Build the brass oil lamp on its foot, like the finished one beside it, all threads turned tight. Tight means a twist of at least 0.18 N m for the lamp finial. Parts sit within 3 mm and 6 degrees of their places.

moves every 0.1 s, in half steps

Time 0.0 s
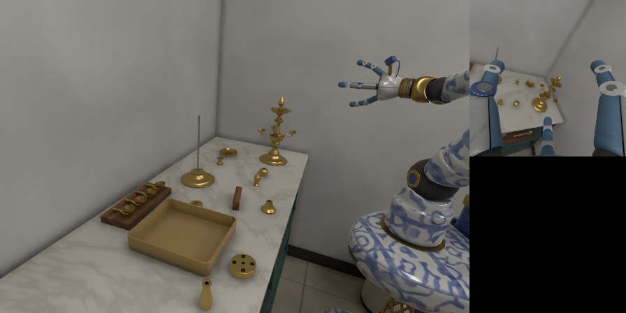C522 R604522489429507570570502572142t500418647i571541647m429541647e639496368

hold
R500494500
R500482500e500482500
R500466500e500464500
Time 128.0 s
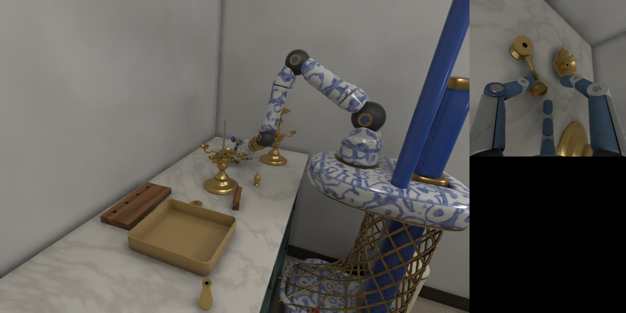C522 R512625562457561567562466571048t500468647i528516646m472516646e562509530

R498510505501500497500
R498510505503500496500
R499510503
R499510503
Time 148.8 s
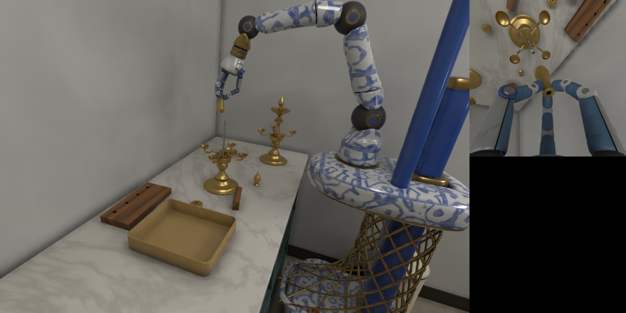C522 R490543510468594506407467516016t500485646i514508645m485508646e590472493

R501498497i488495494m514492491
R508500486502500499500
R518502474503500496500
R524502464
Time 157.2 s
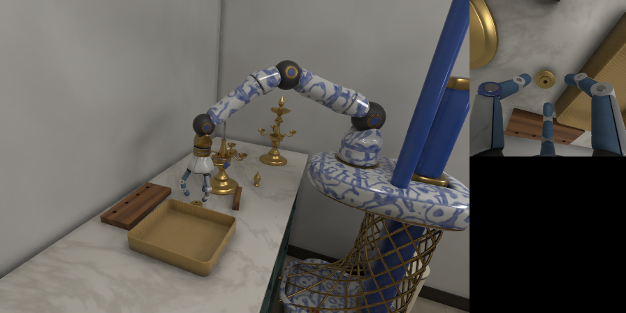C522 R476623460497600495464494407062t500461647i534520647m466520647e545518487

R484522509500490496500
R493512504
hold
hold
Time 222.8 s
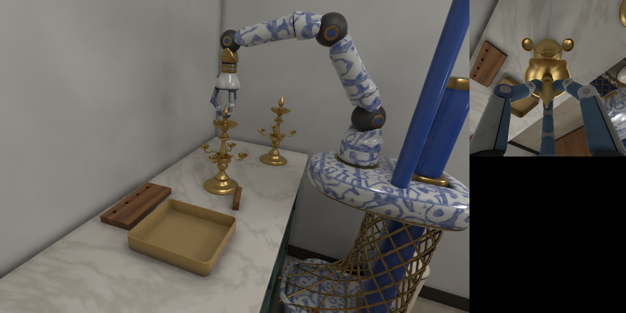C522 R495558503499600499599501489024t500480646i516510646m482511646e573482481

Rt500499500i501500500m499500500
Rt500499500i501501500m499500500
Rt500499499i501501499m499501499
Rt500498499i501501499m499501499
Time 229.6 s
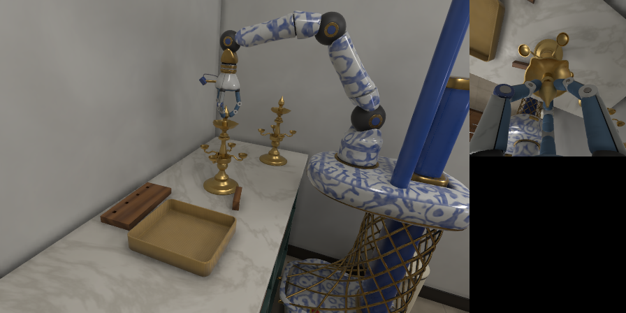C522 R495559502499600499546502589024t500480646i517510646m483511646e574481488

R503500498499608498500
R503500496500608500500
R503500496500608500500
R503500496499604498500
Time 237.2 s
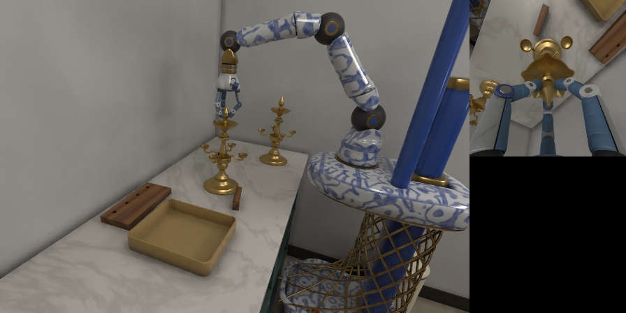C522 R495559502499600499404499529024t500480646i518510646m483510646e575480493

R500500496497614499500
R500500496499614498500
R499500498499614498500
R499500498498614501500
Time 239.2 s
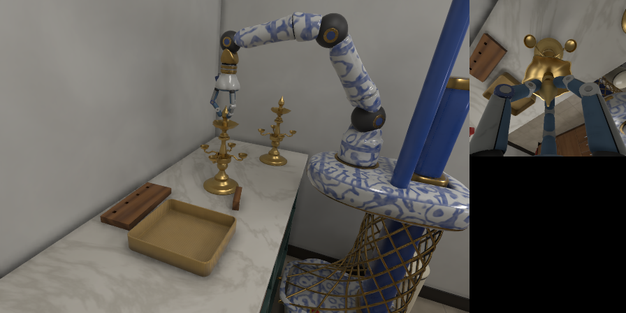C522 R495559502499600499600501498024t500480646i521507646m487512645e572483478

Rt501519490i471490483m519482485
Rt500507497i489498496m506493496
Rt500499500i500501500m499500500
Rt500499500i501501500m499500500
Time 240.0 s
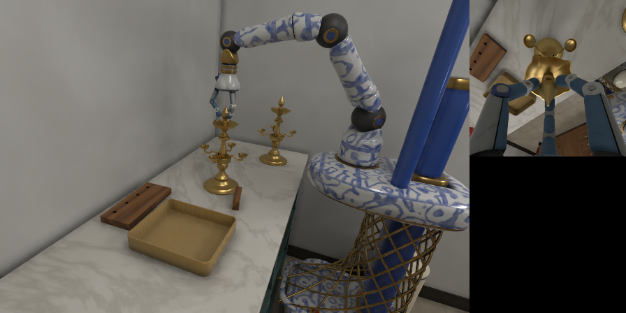C522 R495559502499600499600501497035t500474646i525509646m481515646e572483478

Rt500494500i502506500m492501501
hold
Ri499502500m497500500
Rm498500500
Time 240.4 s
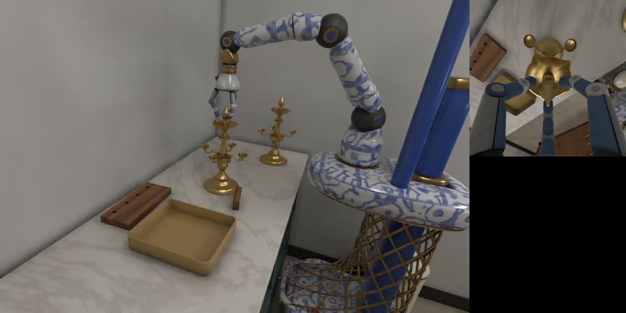C522 R495559502499600499600501497044t500470646i526515646m475515646e572483478

hold
hold
R500482500
R500462500
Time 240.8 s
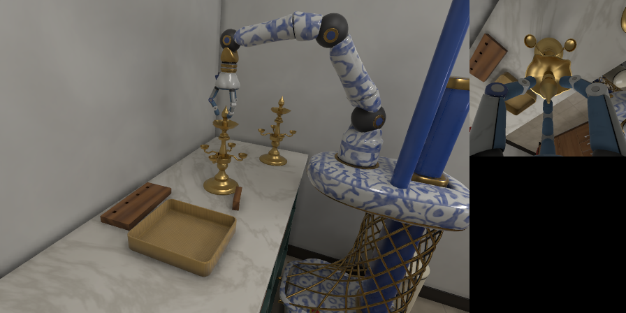C522 R495556502499600499600501497044t500470646i526515646m474515646e572483478

R500446500
R500444500
R501452502
R504466503500496500500
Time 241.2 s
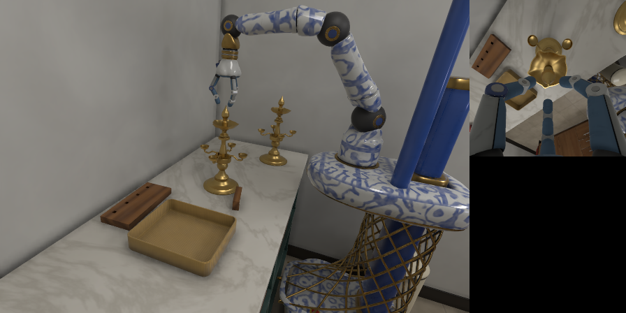C522 R495546502499600499600501497044t500470646i526515646m474515646e574482479

R507478508501484502500
R511484512502470503500
R517484518502456503500
R522484522503446505500
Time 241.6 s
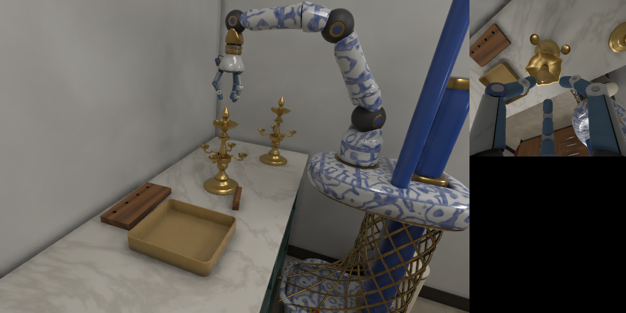C522 R498542505496600499597504522044t500470646i526515646m474515646e577479481

R525486525506442506500
R531488526506440506500
R536490528506438503500
R539494529506438503500
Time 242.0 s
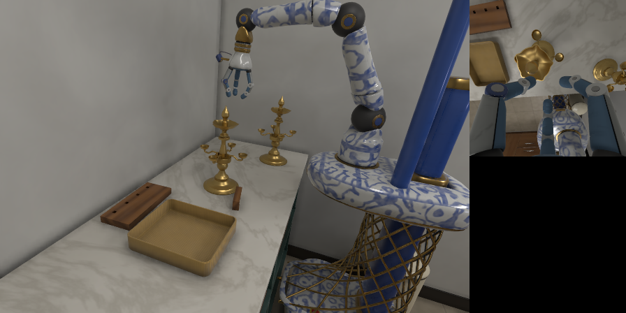C522 R505540510492600501578505562044t500470646i526515646m474515646e585474484

R542498530508438502500
R544500530508438502500
R544500530508440502500
R542500530508446502500
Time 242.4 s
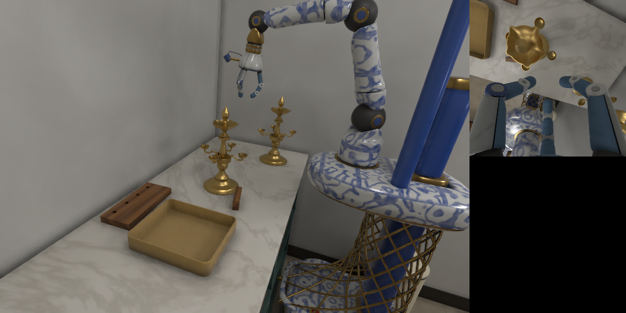C522 R514540517489599503544502590044t500470646i526515646m474515646e596469488

R534500525507454501500
R528498521507462501500
R520498516504474500500
R516498512503482501500
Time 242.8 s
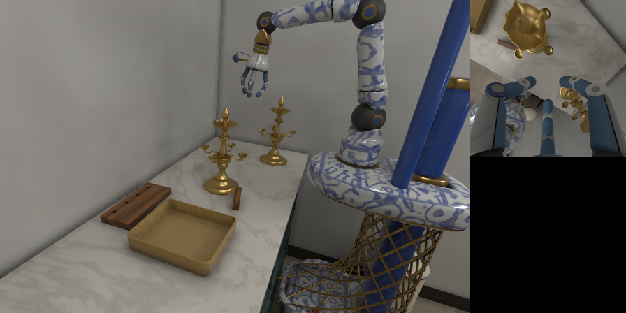C522 R519540521487599504521499598044t500470646i526515646m474515646e602467490

hold
hold
hold
hold
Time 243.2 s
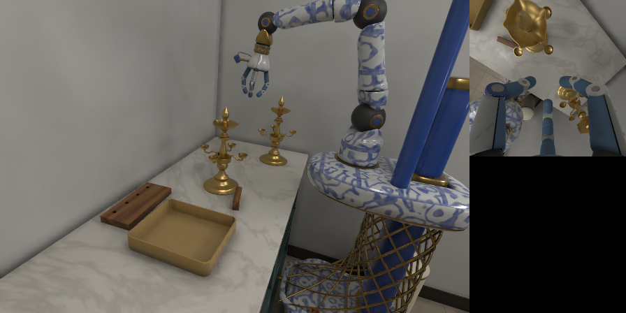C522 R520540521486599504518498598044t500470646i526515646m474515646e603467490

hold
hold
hold
hold
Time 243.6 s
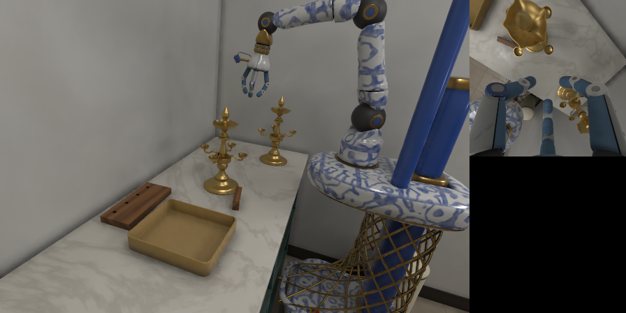C522 R520540521486599504518498598044t500470646i526515646m474515646e603467490

hold
hold
hold
hold
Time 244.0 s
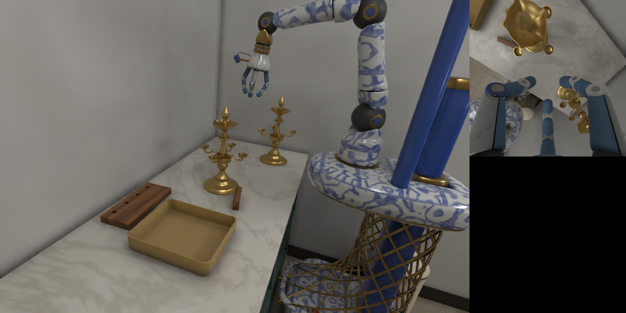C522 R520540521487599504519498598044t500470646i526515646m474515646e603467490

hold
hold
hold
hold
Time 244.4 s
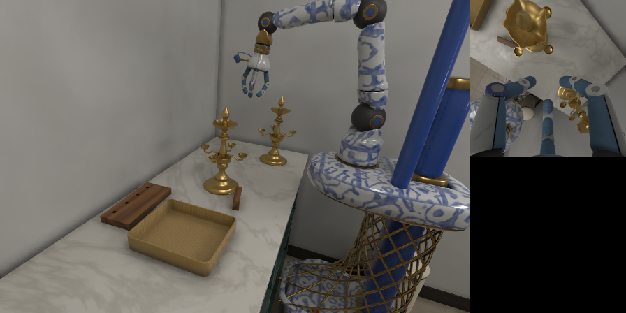C522 R520540521487599504519498598044t500470646i526515646m474515646e603467490

done
